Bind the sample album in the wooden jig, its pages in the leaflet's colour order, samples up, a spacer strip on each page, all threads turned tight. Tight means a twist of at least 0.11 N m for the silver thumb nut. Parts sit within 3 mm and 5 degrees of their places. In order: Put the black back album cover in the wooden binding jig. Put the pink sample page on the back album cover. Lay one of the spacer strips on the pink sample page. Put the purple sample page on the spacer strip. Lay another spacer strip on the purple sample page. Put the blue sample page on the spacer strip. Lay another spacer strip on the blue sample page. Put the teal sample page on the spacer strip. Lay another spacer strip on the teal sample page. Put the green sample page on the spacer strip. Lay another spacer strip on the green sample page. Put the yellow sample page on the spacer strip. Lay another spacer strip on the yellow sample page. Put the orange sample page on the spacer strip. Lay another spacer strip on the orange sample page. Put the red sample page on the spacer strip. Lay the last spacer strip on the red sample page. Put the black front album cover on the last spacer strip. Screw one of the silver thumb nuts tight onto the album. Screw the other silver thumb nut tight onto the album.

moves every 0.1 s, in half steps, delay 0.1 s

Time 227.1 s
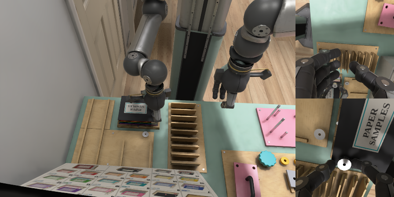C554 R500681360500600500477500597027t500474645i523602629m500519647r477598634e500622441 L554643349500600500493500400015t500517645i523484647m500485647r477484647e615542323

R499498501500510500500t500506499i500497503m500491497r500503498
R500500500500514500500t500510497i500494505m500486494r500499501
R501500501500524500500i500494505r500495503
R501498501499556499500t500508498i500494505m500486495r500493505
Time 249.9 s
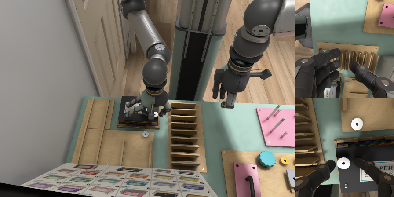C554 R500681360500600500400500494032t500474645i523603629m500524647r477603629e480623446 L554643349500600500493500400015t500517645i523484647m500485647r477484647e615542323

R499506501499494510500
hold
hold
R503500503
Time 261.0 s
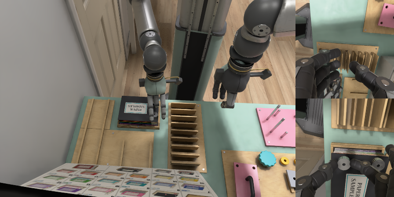C554 R501680375503600502486502401019t500479645i523578645m500516645r477589640e484620463 L554643349500600500493500400015t500517645i523484647m500485647r477484647e615542323

R499500501503608503500
R499500501503608500500t500509497m500488496
R497500503503608500500
R499500501503606503500
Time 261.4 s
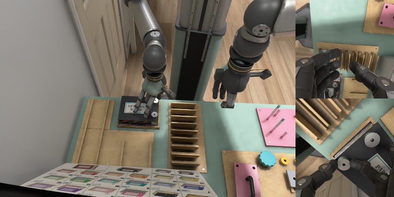C554 R501680375503600501418503443019t500479645i523578645m500516645r477589640e480621461 L554643349500600500493500400015t500517645i523484647m500485647r477484647e615542323

R500500503503608503500
R499500504501608501500
R500500503503610500500
R500500503503608500500
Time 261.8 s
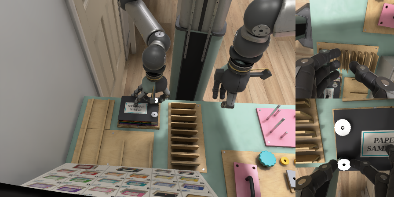C554 R500680375502600501403502523019t500479645i523578645m500516645r477589640e475621457 L554643349500600500493500400015t500517645i523484647m500485647r477484647e615542323

R500500503503608500500
R500500503504608501500
R501500501504608501500
R501500501503610503500
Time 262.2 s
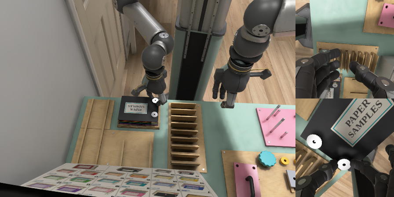C554 R500680376503600502451500587019t500479645i523578645m500516645r477589640e470621452 L554643349500600500493500400015t500517645i523484647m500485647r477484647e615542323

R503500503501606501500
R501500501503588500500e495500485
R501500501503568500500e501500493
R501500501501538501500
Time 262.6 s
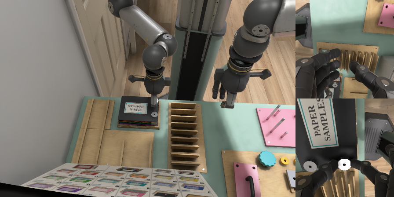C554 R501680376503600501522498597019t500480645i523578645m500517646r477589640e468621448 L554643349500600500493500400015t500517645i523484647m500485647r477484647e615542323

R501500501500512500500
hold
hold
Rt500506498m500490497
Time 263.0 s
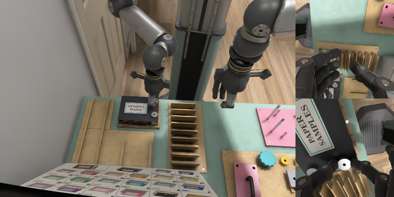C554 R501680376503600501533498594019t500480645i523578645m500517646r477589640e468621448 L554643349500600500493500400015t500517645i523484647m500485647r477484647e615542323

R501498501t500502499m500497499
Rt500499500m500501500
R501498501500492500500
R501500501497454503500t500499500
R501502501496412504500t500499500m500501500
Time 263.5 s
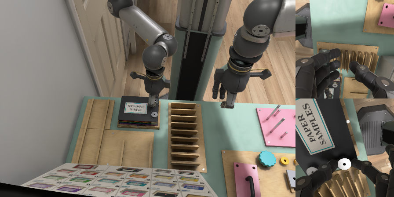C554 R501680376502600501518499598023t500478645i523578645m500519646r477589640e468621449 L554643349500600500493500400015t500517645i523484647m500485647r477484647e615542323

R500502503496392504500t500496500m500502500
R500500503497390503500t500496500m500503500
R501498501500392500500t500497500
R500498500500392500500i500512494m500503500r500506495
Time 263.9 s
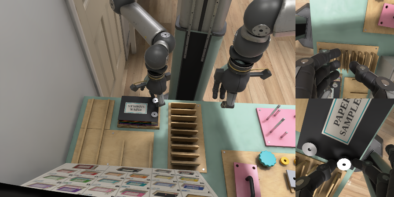C554 R501681376500600500439500579028t500475645i523578645m500521646r477589640e470621454 L554643349500600500493500400015t500517645i523484647m500485647r477484647e615542323

R499498501499390501500i500516491r500509493
R500498500497390500500i500519488r500507494
R500498500499390499500i500514490m500501500r500507495
R501500501500388500500i500510492
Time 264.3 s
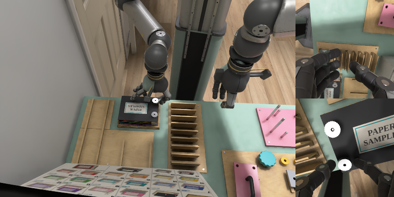C554 R501681375500600500400500507031t500475645i523597634m500523646r477593637e475620459 L554643349500600500493500400015t500517645i523484647m500485647r477484647e615542323

R501500501499390501500
R500498500499390501500r500508493
R500498503500392500500i500503497
R501500501500388500500r500504497
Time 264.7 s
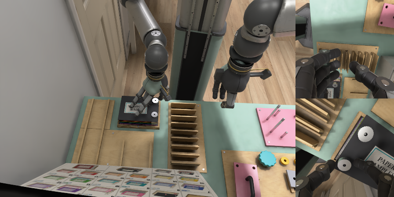C554 R501681375500600500429500430031t500475645i523600632m500523646r477599633e479620462 L554643349500600500493500400015t500517645i523484647m500485647r477484647e615542323

R501500501499390501500r500504496
R500498503499392501500
R501498501500390500500
R501498501500390500500
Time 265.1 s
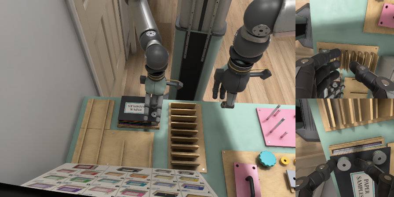C554 R501681375500600500505500400031t500475645i523600631m500524646r477602629e483620464 L554643349500600500493500400015t500517645i523484647m500485647r477484647e615542323

R502500504500390500500
R502500504499388501500
R500500503499390501500
R499498501501392501500
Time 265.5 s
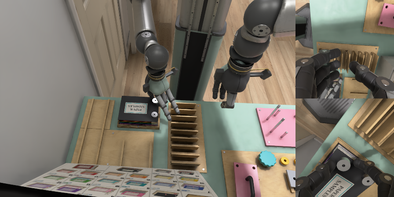C554 R501681376500600499578499438031t500475645i523600631m500524646r477603629e488620464 L554643349500600500493500400015t500517645i523484647m500485647r477484647e615542323

R500498503501390501500
R500500503499390501500
R500500503499390501500
R499498501500390500500
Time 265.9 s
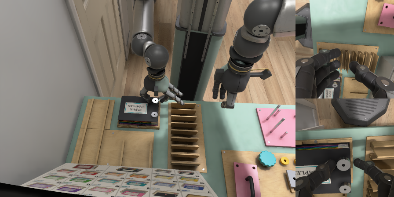C554 R501681376500600499598500518031t500475645i523600631m500524646r477603629e492621462 L554643349500600500493500400015t500517645i523484647m500485647r477484647e615542323

R499498501500392500500
R500500503501392501500e535502475
R500500503500390503500
R499498501499392501500e524500481
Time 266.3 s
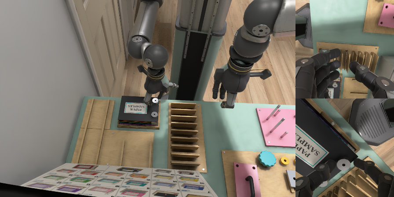C554 R501681376500600500553500585031t500475645i523600631m500524646r477603629e499621458 L554643349500600500493500400015t500517645i523484647m500485647r477484647e615542323

R499498501500408500500e517500485
R499500501501432501500e506500494
R500500503500460500500
hold
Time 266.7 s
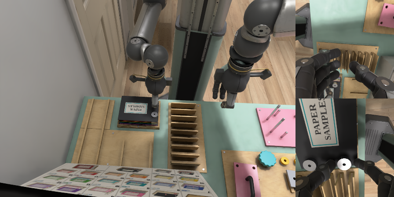C554 R501681376500600500502500600031t500475645i523600631m500524646r477603629e502621456 L554643349500600500493500400015t500517645i523484647m500485647r477484647e615542323

hold
hold
R497498500500506500500t500503500i500503498m500497500
R497496500500512500500t500505500m500496500
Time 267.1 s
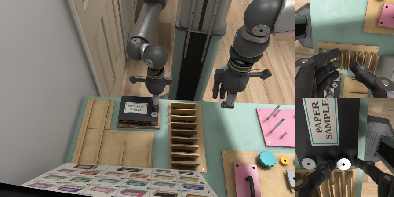C554 R501681376500600500503500600031t500475645i523600631m500523646r477603629e502621457 L554643349500600500493500400015t500517645i523484647m500485647r477484647e615542323

R497496500500512500500
R499498501500510500500t500505500m500496500
R501500501500510500500t500505500m500496500
R501500501500510500500t500500501m500496500
